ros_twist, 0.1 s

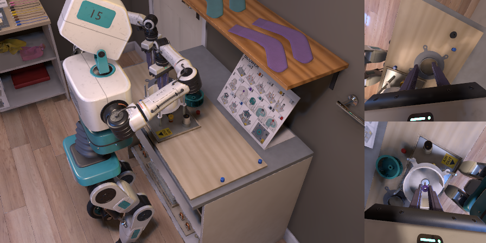R 370 83 966, 0 0 -100, -95 -31 0, 20. L 426 330 946, 0 0 -100, 85 53 0, 45. Base. Camera -227 -1247 2142, 34 64 -69, 89 -46 0

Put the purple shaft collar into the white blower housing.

right_twist: {linear: {x: 0.002, y: 0.004, z: -0.022}, angular: {x: 0.00, y: 0.00, z: 0.00}}
right_gripper: {position: 0.000}
left_twist: {linear: {x: 0.000, y: 0.000, z: 0.000}, angular: {x: 0.00, y: 0.00, z: 0.00}}
left_gripper: {position: 0.045}
cmd_vel: {linear: {x: 0.000, y: 0.000}, angular: {z: 0.00}}
